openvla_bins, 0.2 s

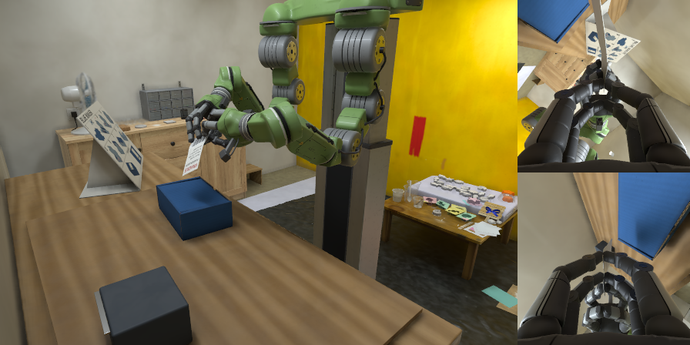R -161 -90 881, -30 77 -56, 65 59 48, 0, tips 19 -6 145, 18 5 146, -18 5 146, -18 -6 146. L -122 -110 852, -66 -6 75, -60 -56 -58, 0, tips 18 5 146, 18 -5 146, -18 -5 146, -18 4 147. Base. Camera 442, -2 -94 -34

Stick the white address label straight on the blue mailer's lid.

128 128 128 128 128 128 0 128 128 128 128 129 129 128 129 129 128 128 128 129 128 128 128 128 128 0 128 140 135 128 111 140 128 111 141 128 146 142 128 128 128
